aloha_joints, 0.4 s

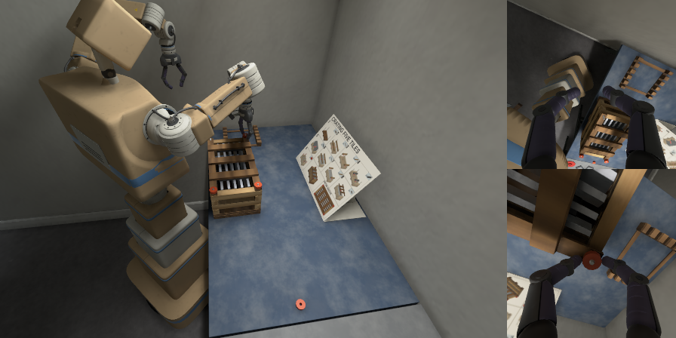R joints 106 7 -116 70 -72 22 84, 468 -155 172, 1 0 -100, 35 94 0, 30, tips 0 -23 145, 0 23 146. L joints 141 20 -121 100 -72 44 -36, 380 209 350, 0 0 -100, 94 -34 0, 34, tips 0 26 146, 0 -25 146. Torso joints 541. Base. Camera -279 -758 821, 59 44 -68, 61 -79 2
[2.465, 0.349, -2.116, 1.738, -1.251, 0.770, -0.634, 0.27, 0.000, 0.026, 0.146, 0.000, -0.025, 0.146, 1.848, 0.123, -2.020, 1.220, -1.260, 0.381, 1.461, 0.24, 0.000, -0.023, 0.145, 0.000, 0.023, 0.146, 0.541, 0.000, 0.000, 0.000]

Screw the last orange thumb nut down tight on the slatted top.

[2.463, 0.350, -2.115, 1.741, -1.250, 0.767, -0.631, 0.27, 0.000, 0.025, 0.145, 0.000, -0.025, 0.146, 1.900, 0.117, -2.042, 1.232, -1.256, 0.430, 1.473, 0.27, 0.000, -0.025, 0.146, 0.000, 0.025, 0.146, 0.542, 0.000, 0.000, 0.000]
